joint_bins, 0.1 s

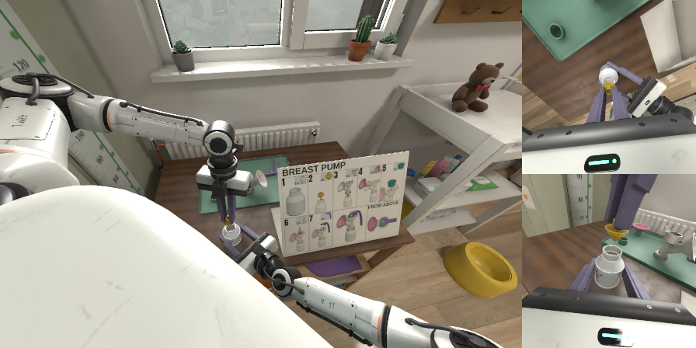R joints 51 -8 -118 68 -65 -15 -52, 304 316 32, 13 93 -36, 99 -14 0, 59. L joints 92 76 -111 125 89 -77 75, 303 307 139, -15 -7 -99, 45 -89 -1, 15. Torso joints 367. Base. Head 38 46. Camera 133 49 627, 55 43 -72, 62 -79 0

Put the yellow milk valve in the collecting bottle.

128 128 128 128 128 128 128 97 127 128 128 128 127 129 128 19 128 128 128 128 128 128
